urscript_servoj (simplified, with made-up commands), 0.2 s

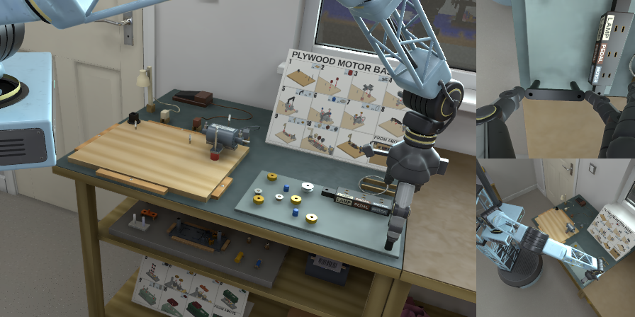R joints 27 64 29 76 -36 49 -37, 853 -140 63, 0 0 -100, 65 76 0, 111, tips 0 -69 176, 30 124 157, 0 65 178, -30 121 160. Torso joints 600. Base. Camera 206 -774 615, 33 81 -48, 94 -33 8
servoj([0.4701, 1.1177, 0.5112, 1.3288, -0.6279, 0.8529, -0.6425])
rq_move(69)
set_thumb([0.000, -0.069, 0.176])
set_index([0.030, 0.124, 0.157])
set_middle([0.000, 0.065, 0.178])
set_ring([-0.030, 0.121, 0.160])
set_torso([0.600])
set_base([0.000, 0.000, 0.0000])

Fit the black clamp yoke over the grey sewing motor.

rq_move(97)
set_thumb([0.000, -0.068, 0.176])
set_middle([0.000, 0.060, 0.178])
set_ring([-0.030, 0.125, 0.157])
set_base([0.000, 0.000, -0.0005])
